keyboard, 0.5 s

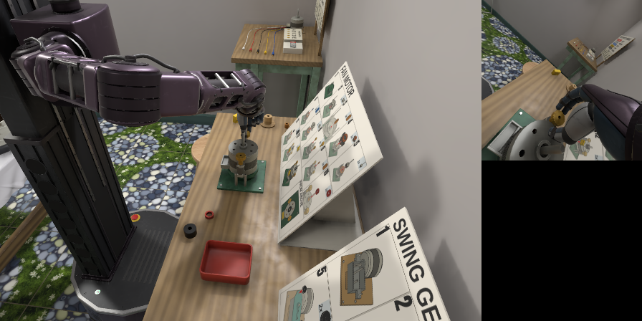R 15 466 691, 0 100 -1, 14 1 99, 31, tips 13 18 104, 20 61 105, 5 61 105, -9 34 56, -18 33 50. Base. Camera 578, 0 63 78, 100 0 0

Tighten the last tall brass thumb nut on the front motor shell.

> w1 i1 q33 x1
